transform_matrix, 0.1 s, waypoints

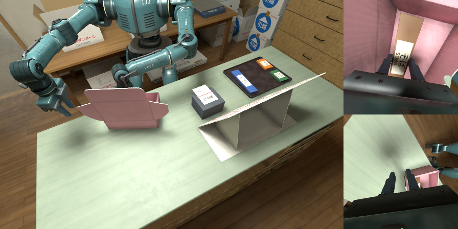R 630 -206 192, -11 0 -99, -99 -5 11, 30. L 546 -2 63, 16 0 -99, -99 -6 -16, 44. Base. Camera 1029 248 695, -60 -8 -80, -5 100 -6
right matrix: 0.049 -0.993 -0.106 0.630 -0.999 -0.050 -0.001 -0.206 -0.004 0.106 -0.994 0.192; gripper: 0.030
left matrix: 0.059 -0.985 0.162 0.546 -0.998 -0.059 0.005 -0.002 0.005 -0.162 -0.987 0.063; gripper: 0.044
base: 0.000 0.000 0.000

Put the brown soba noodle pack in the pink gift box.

right matrix: 0.059 -0.993 -0.103 0.630 -0.998 -0.058 -0.006 -0.206 -0.001 0.103 -0.995 0.191
left matrix: 0.059 -0.984 0.165 0.549 -0.998 -0.059 0.003 0.000 0.006 -0.165 -0.986 0.027; gripper: 0.040
base: 0.000 0.001 -0.001
